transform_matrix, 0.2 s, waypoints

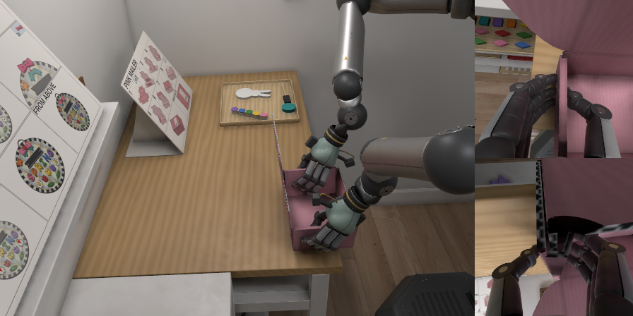R 555 -109 40, 56 9 -82, -5 100 8, 44, tips 0 -29 145, 23 38 147, 0 32 147, -23 26 147. L 556 124 39, 59 -1 -81, -1 -100 0, 3, tips 0 20 143, 23 -2 144, 0 -1 144, -23 -1 145. Base. Camera 700 901 890, 2 -80 -60, -100 1 -6
right matrix: -0.825 -0.052 0.563 0.555 0.000 0.996 0.093 -0.109 -0.566 0.077 -0.821 0.040; gripper: 0.044; thumb: 0.000 -0.029 0.145; index: 0.023 0.038 0.147; middle: 0.000 0.032 0.147; ring: -0.023 0.026 0.147
left matrix: 0.806 -0.009 0.592 0.556 -0.007 -1.000 -0.005 0.124 0.592 0.000 -0.806 0.039; gripper: 0.003; thumb: 0.000 0.020 0.143; index: 0.023 -0.002 0.144; middle: 0.000 -0.001 0.144; ring: -0.023 -0.001 0.145
base: 0.000 0.000 0.000

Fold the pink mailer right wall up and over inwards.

right matrix: -0.825 -0.052 0.563 0.555 0.000 0.996 0.092 -0.109 -0.565 0.076 -0.821 0.039; gripper: 0.038; thumb: 0.000 -0.023 0.145; index: 0.023 0.037 0.147; middle: 0.000 0.031 0.147; ring: -0.023 0.025 0.147
left matrix: 0.809 -0.010 0.587 0.556 -0.010 -1.000 -0.003 0.124 0.587 -0.004 -0.809 0.034; gripper: 0.000; thumb: 0.000 -0.003 0.133; index: 0.023 0.013 0.136; middle: 0.000 0.013 0.137; ring: -0.023 0.017 0.134
